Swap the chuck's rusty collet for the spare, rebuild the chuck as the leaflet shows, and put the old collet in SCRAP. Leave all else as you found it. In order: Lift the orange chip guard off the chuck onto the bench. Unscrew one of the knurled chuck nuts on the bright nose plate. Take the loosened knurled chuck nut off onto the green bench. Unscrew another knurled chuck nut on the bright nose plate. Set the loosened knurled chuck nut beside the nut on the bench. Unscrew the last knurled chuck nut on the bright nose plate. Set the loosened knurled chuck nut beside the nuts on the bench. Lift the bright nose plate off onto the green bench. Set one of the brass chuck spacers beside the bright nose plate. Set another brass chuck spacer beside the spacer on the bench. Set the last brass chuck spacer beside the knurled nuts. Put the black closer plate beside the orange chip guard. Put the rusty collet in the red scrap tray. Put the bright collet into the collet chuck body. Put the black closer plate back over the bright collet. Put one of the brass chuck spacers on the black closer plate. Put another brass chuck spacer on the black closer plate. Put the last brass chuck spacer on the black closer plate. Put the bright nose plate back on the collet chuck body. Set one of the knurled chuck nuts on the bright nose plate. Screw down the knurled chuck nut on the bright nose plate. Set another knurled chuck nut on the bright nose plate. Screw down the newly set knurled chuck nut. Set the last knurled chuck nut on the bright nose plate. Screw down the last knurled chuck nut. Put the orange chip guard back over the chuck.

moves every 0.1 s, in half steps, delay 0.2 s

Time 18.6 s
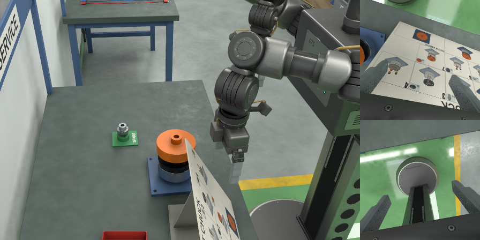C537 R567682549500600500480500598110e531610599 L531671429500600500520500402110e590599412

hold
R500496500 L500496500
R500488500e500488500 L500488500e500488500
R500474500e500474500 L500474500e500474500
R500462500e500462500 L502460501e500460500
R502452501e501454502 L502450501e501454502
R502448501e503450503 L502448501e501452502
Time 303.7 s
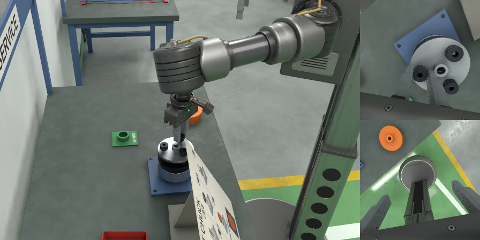C537 R557640587500600500530500595110e549567648 L505707495500600501432501427025e500611440

L498500499500632500500
L498500499500630500500
L498500499500630500500
L498500499500630500500e497494501
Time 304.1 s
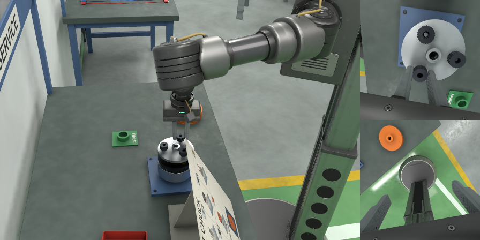C537 R557640587500600500530500595110e549567648 L505707495501600500400501507025e500610441

L496500498500630500500
L496500498500630500500
L496500498500630500500e496494503
L496500498500630500500
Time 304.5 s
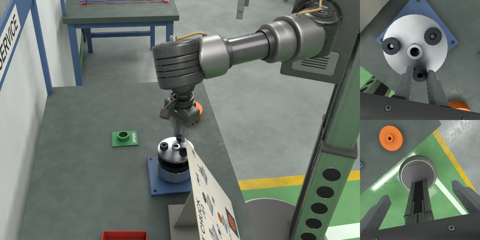C537 R557640587500600500530500595110e549567647 L505707495501600500434501575025e500610442

L496500498500630500500
L496500498500630500500e498494504
L496500500502632501500
L496500500502632501500
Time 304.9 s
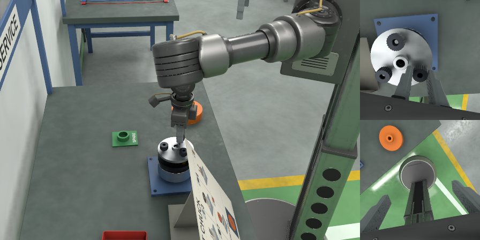C537 R557640587500600500530500595110e549567647 L505707495501600500516500599025e499609442

L496500500502630501500e499494502
L497500501502630501500
L497500501500630500500
L497500501500632500500
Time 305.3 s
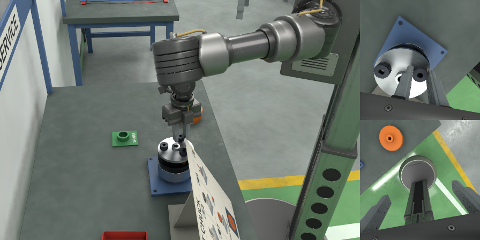C537 R557640587500600500530500595110e549567648 L505707495500600500587500549025e499608442

L497500501500630500500e499494502
L497500501500630500500
L497500501500630500500
L497500501500622500500e499496502
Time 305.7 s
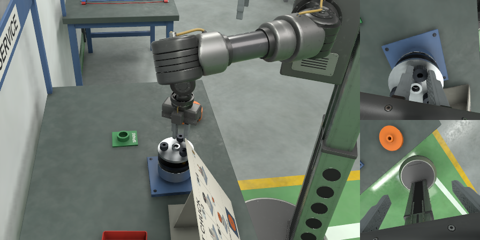C537 R557640587500600500530500595110e549567647 L505707495500600500588500452025e499608442

L499500502500580500500
L500500500500534500500
hold
hold
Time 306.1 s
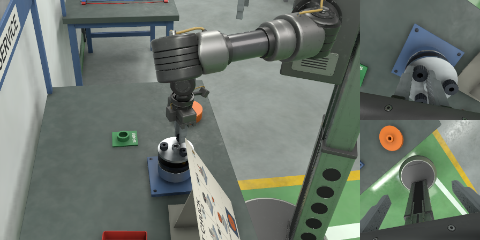C537 R557640587500600500530500595110e549567648 L505707495500600500540500408025e499607443

L500500500500498500514
L500500500500488500508
L500500500500446500500
Re500498500 L500500500500402500500e501500498
L500500500500376500500
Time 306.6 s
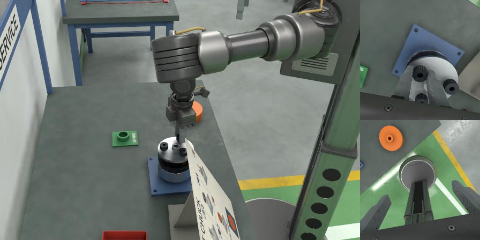C537 R557640587500600500530500595110e549567648 L505707495500600500540500408032e499607443

L499498502500372500500
L500498500500370500500e500504500
L500500500500372500500
L501500498500370500500e500502500
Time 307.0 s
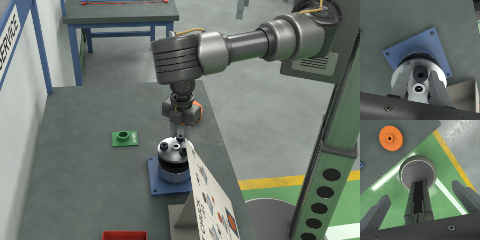C537 R557640587500600500530500595110e549567648 L505707495500600500587500450033e499608443

L500500500500370500500
L500498500500372500500
L502500501500372500500e500504500
L502500501499370502500
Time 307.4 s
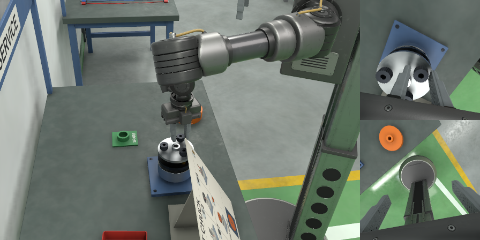C537 R557640587500600500530500595110e549567647 L504707495500600500588500547033e499608442

L500500500499370502500
L500500500500372500500e499502497
L500500500500372500500
L500498500500370500500
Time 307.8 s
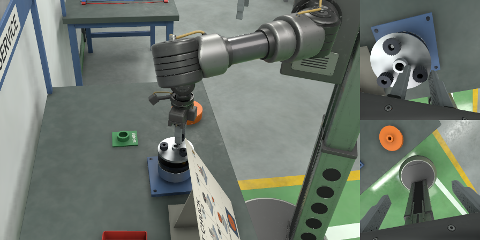C537 R557640587500600500530500595110e549567647 L505707495500600500519500598033e499609442

L500498500500370500500e501502498
L500500500500372500500
L500500500500370500500
L502500501500370500500e500502500
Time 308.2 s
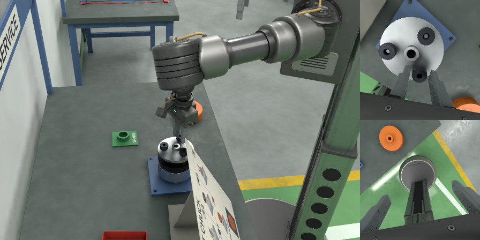C537 R557640587500600500530500595110e549567647 L504707495500600500436500577033e500610441

L502500501500372500500
L500500500500372500500
L500500500500372500500e501504498
L500498500500372500500
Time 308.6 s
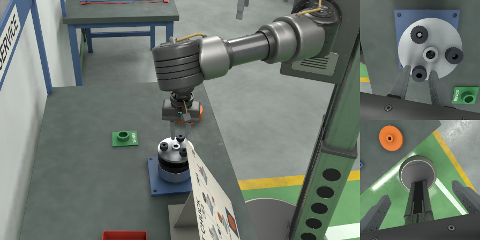C537 R557640587500600500530500595110e549567647 L505707495500600500400500509033e500610441

L500498500500378500484
L500500500500420500500
L500500500500478500500e499496502
L498500499500546500500
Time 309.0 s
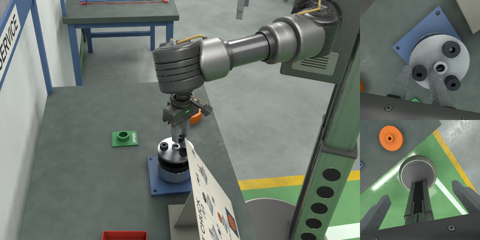C537 R557640587500600500530500595110e549567647 L504707495500600500437500422033e500611440

L498500499500598500500
L498500499500624500500e499494502
L499500497500630500500
L499500497500630500500
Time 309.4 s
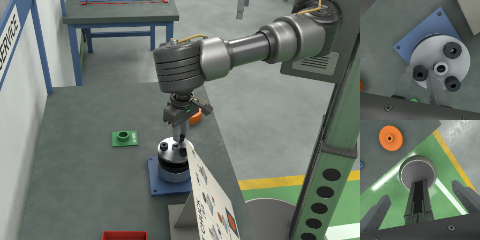C537 R557640587500600500530500595110e549566647 L505707495500600500424500435025e500611441

L499500497500630500500e499492502
L499500497500630500500
L496500498500632500500
L496500498500632500500
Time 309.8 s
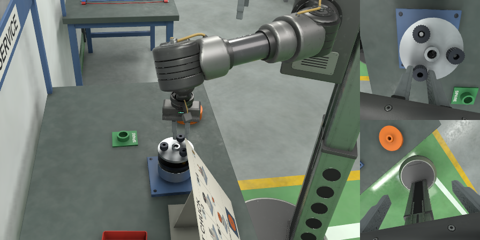C537 R557640587500600500530500595110e549567647 L505707495500600500401500517025e500610441

L496500498500630500500e496494503
L496500498499632502500
L496500498499632502500
Re501500498 L496500498499632502500e498494504
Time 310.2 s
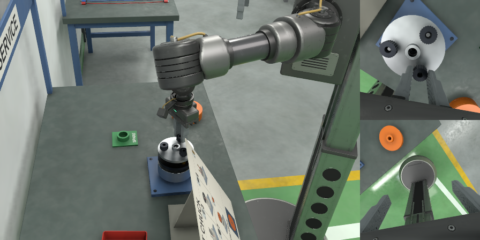C537 R557640587500600500530500595110e549567648 L505707495501600500451500587025e500610441

L496500498500632500500
L496500500500632500500
Re500500500 L496500500500632500500e499494502
L496500500502632501500
